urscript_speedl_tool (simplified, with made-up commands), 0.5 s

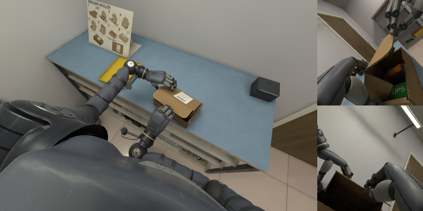R 34 491 271, 52 40 75, 23 -92 33, 0, tips 15 41 124, 21 50 126, 4 48 125, -12 48 122, -28 51 110. L 46 542 415, 58 81 -8, -75 57 33, 75, tips 15 -1 122, 21 -91 126, 4 -91 125, -12 -93 122, -27 -94 108. Base. Head 26 60. Camera 1452, 0 87 50, 100 0 0

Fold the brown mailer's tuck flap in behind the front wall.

right: speedl(in_tool([-0.001, -0.052, 0.045, 0.00, 0.00, 0.00]), a=5)
right: rq_move(255)
right: set_thumb([0.000, 0.000, 0.000])
right: set_index([0.000, 0.000, 0.000])
right: set_middle([0.000, 0.000, 0.000])
right: set_ring([0.000, 0.000, 0.000])
right: set_little([0.000, 0.000, 0.000])
left: speedl(in_tool([0.000, 0.000, 0.000, 0.00, 0.00, 0.00]), a=5)
left: rq_move(30)
left: set_thumb([0.000, 0.000, 0.000])
left: set_index([0.000, 0.000, 0.000])
left: set_middle([0.000, 0.000, 0.000])
left: set_ring([0.000, 0.000, 0.000])
left: set_little([0.000, 0.000, 0.000])
set_base([0.000, 0.000, 0.000])
set_head([0.00, 0.00])
